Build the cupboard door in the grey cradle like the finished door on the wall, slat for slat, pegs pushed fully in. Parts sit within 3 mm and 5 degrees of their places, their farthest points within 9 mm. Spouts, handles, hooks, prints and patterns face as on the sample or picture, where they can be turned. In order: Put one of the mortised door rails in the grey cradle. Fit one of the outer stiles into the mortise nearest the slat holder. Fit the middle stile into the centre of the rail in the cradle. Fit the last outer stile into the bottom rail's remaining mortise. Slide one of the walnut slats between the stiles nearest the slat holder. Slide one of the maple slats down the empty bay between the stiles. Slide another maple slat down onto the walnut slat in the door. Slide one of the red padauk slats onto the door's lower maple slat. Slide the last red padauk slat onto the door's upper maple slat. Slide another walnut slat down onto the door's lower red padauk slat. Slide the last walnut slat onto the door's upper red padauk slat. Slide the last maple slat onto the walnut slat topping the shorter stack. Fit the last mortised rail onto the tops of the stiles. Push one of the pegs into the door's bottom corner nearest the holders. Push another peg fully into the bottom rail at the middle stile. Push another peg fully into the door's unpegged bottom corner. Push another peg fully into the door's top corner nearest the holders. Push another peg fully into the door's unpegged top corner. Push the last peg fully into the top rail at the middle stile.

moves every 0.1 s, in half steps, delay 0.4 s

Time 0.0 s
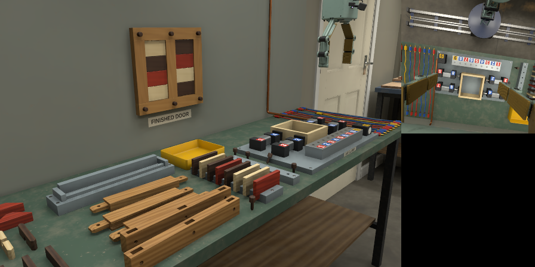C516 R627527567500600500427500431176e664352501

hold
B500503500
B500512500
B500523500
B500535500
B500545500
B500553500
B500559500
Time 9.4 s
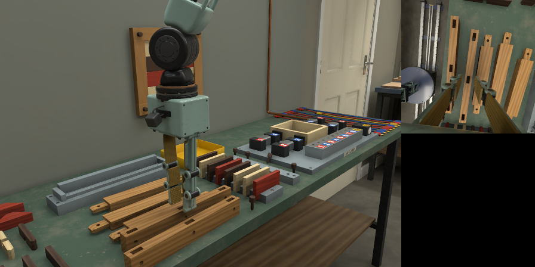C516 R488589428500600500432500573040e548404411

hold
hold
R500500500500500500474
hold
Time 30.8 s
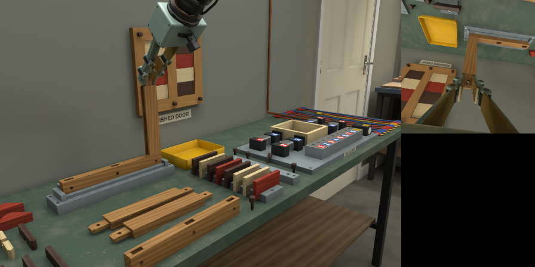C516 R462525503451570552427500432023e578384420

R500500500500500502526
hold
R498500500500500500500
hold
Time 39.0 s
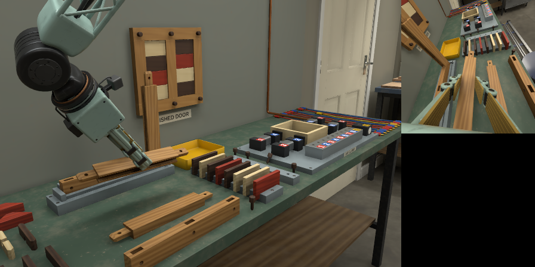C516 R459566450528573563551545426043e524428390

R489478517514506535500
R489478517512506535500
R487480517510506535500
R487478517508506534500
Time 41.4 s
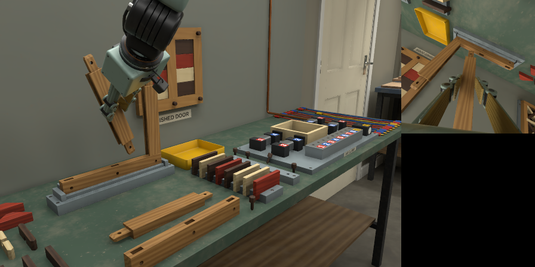C516 R443541472454561565435527429043e553397401

R496516508489504513500
R498520504494502508500
R498518502
R500510500
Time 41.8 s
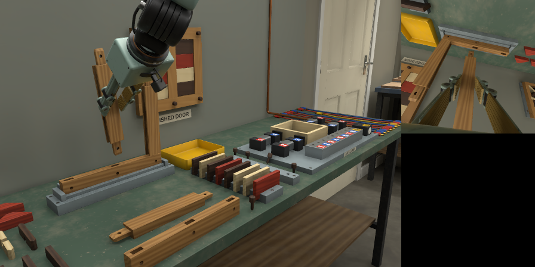C516 R441541475447561559427503431043e555396406

R500504500
hold
hold
hold
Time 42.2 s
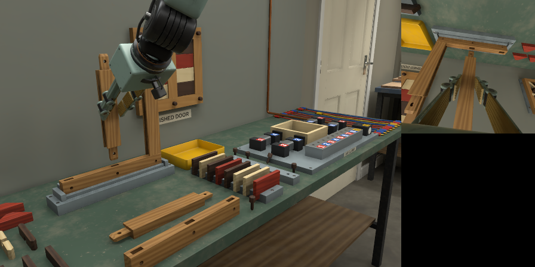C516 R441545475446561558427500432043e554398407

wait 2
R500506498
R500514496500498500500
R500518498
R500518500
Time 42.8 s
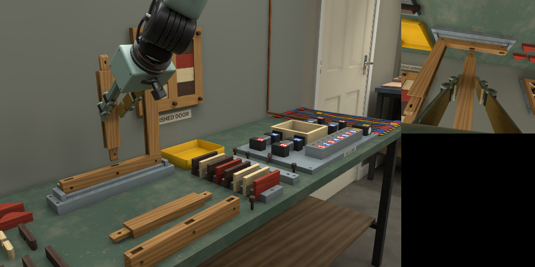C516 R440545475446561558427500432043e554398408

R500518500
R500518500
R502516498
hold
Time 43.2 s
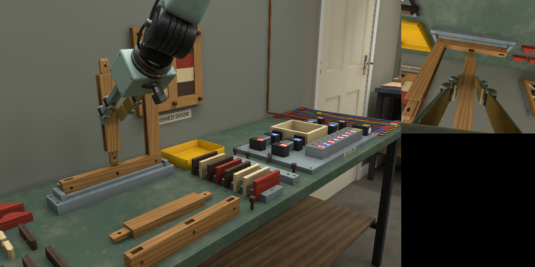C516 R440548475446561557427500431043e552400408

R500508500
R500500500
hold
hold
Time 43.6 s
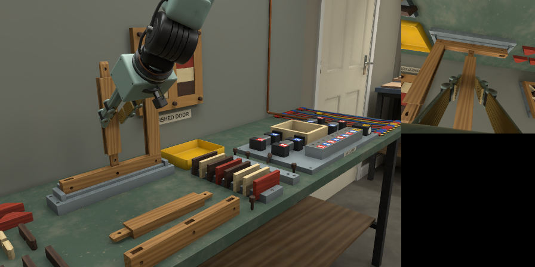C516 R441549475445560558427500431043e551401408

R500500502500500502511
hold
hold
hold
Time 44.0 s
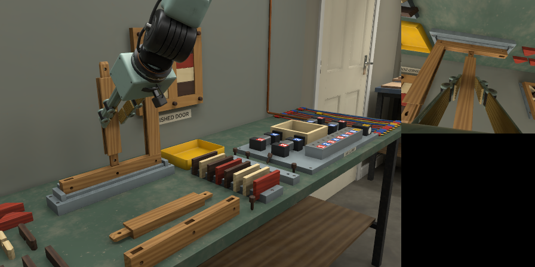C516 R441549475446561557427500431043e551400408

R500498500
R498482502
R496460504
R496432506
R494414508
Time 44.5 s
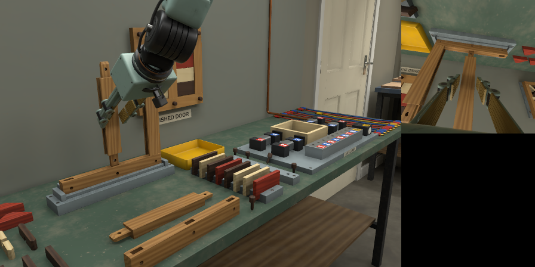C516 R440549475446561557427500431054e551400408

R492402510
R490402509
R492414510
R494432508
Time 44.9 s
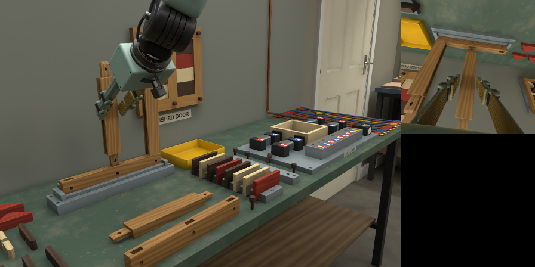C516 R440537476446561558427500431054e558394407

R494454506
R496470504
R498480502
R498488502
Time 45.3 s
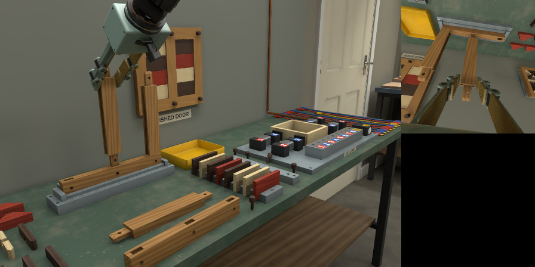C516 R438520478446562557427500431054e567387405

hold
hold
hold
R500498500500500500460
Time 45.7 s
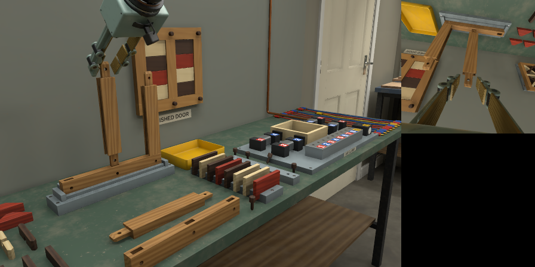C516 R437514479446561557427500431054e570385405

hold
hold
hold
hold
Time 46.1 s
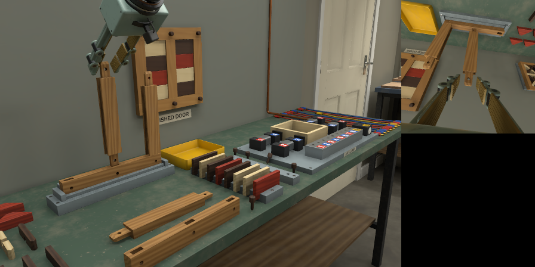C516 R437514479446561557427500431054e570385405

hold
hold
hold
hold
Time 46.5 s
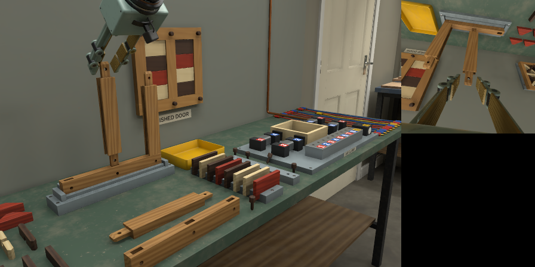C516 R437513479446561557427500431044e570385405

hold
R500504500
R502514500
R502526500
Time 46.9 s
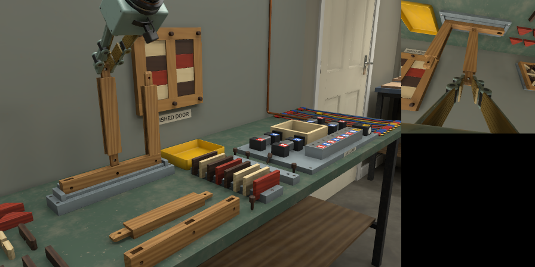C516 R437513479446561557427500431023e570385405

R500538500
R498544502
R498546500
R500546500
R500546500
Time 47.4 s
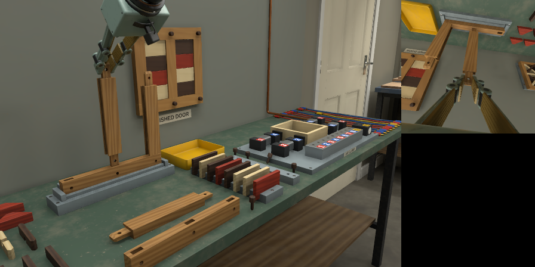C516 R437515479445560558427500431023e568386405

R500544502
R500540502
R500538502
R502530500
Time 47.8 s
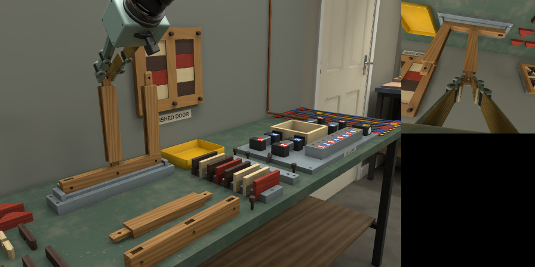C516 R437521479445560558427500431023e565389406

hold
hold
hold
R500514502
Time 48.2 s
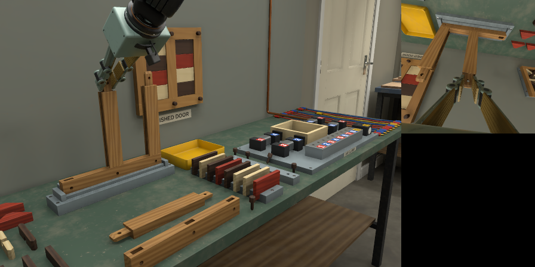C516 R437525479445560558427500431023e563390406

R500508502
R502502502
R502498500
hold
R500498500
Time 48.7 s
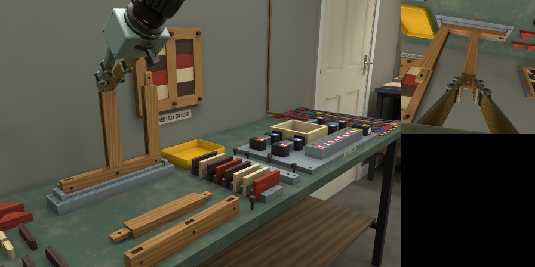C516 R437525479445560558427500431023e563390406

hold
hold
hold
hold
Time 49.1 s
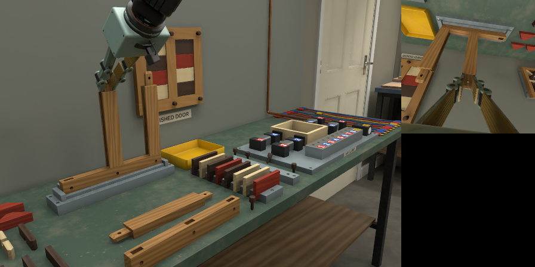C516 R437525479445561557427500431023e563390406

hold
R502496500
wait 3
R500498500502500500533
hold
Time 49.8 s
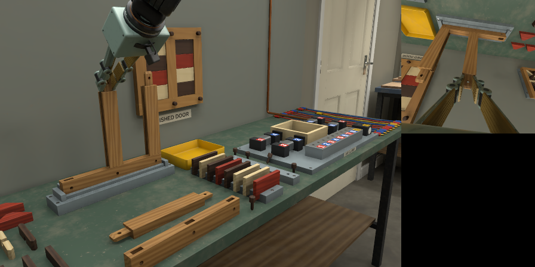C516 R437525479445561557427499431023e564390407

hold
hold
hold
hold
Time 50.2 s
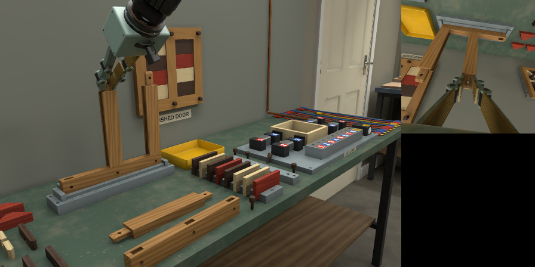C516 R437525479445561557427500431036e564390406

R502500496
R513492485
R527482471500500498500
R544472454502500496500
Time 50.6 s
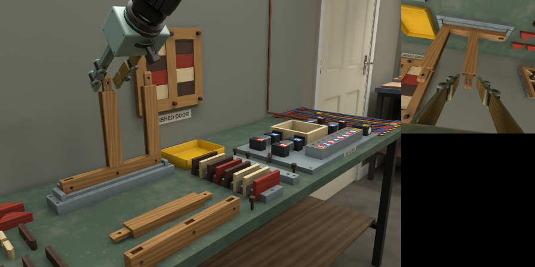C516 R437525479445561558427500431056e564390406

R553474443507498490500
R547494448513494481500
R534518462517492473500
R523536475520492469500
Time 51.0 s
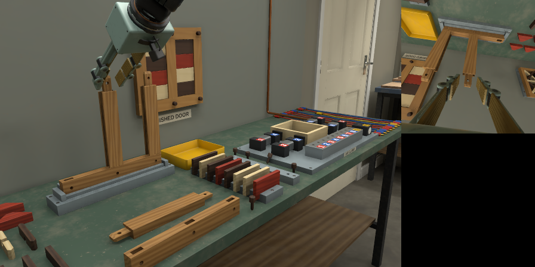C516 R444521472446561558428502431056e568386403

R521534477520492467500
R519534481520492467500
R515538483518492465500
R515536481516492465500
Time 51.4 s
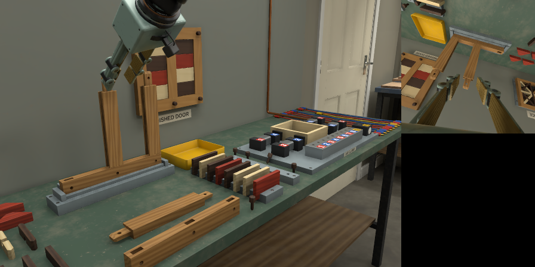C516 R451524464453562563435524428056e570384396

R517534481516490465500
R517534481514490465500
R517534483514492465500
R515534481512492465500
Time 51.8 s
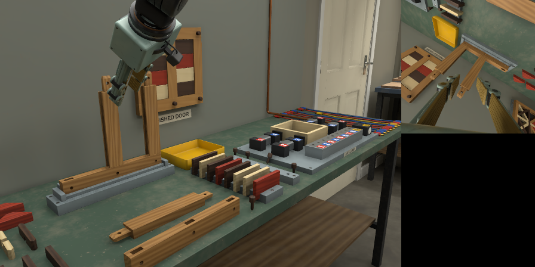C516 R454530460463564567447545428056e563388392

R515534483510492464500
R517534483508492464500
R515534481508492464500
R515534483506492462500
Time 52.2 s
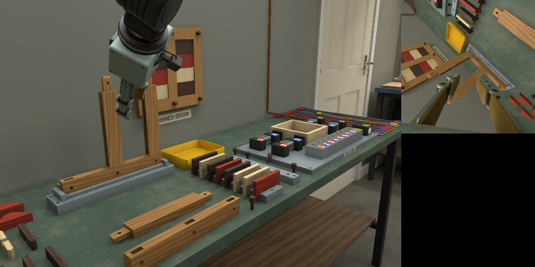C516 R458537456474565572467564430056e556393388

R517534483504494462500
R515532483504494464500
R517534481502492462500
R515534483500492462500
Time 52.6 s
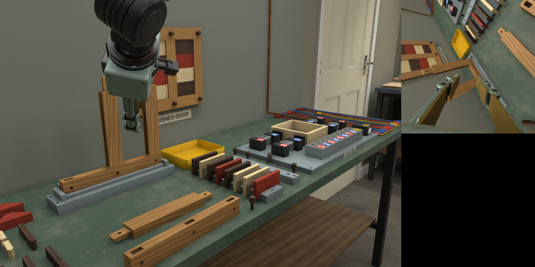C516 R461545453487566574490573433056e549399385

R517534483496494462500
R515532483494494464500
R515532483494494464500
R517534483492494464500
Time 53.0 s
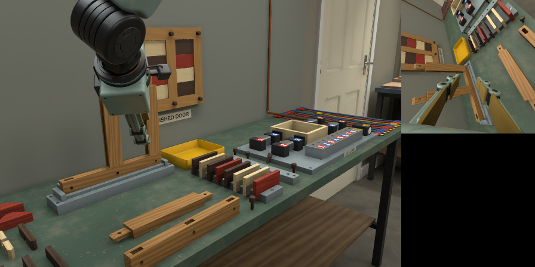C516 R465552449501567574514574434056e541406383

R517534481490494463500
R515532483488494465500
R515532483486494465500
R515532483484494465500
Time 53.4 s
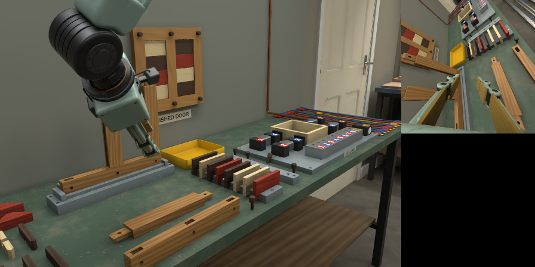C516 R468559445516568572536563432056e534414382

R515532483482494467500
R515532483480496469500
R517534485480496469500
R515540485477494471500
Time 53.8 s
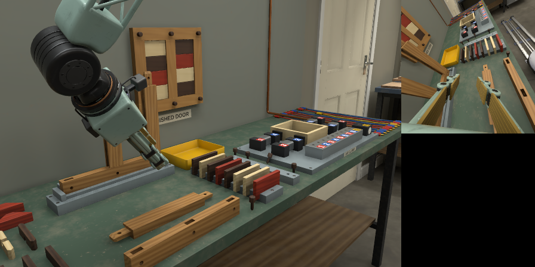C516 R471565441530569566554544429056e528422383

R515544485475494473500
R513550487477496477500
R508556490483498481500
R506546494491500490500
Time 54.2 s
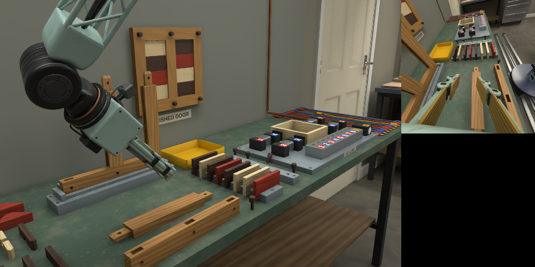C516 R475574437544570556566516427056e522430385

R502534498494500496500
R502520498
R500514500
hold
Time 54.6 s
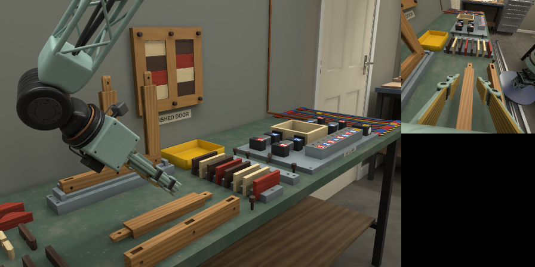C516 R477583435552570549568501427056e516440388

hold
hold
hold
R498520498500498502500
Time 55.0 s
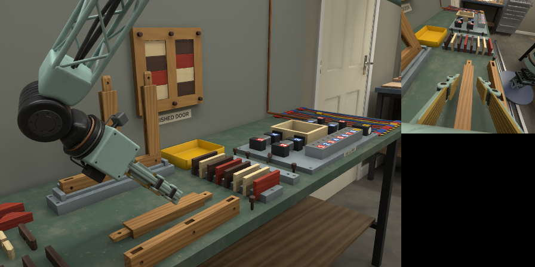C516 R477586435552570548568500427056e515442389

R496540498
R496550498500498500500
R498544500
R500530500
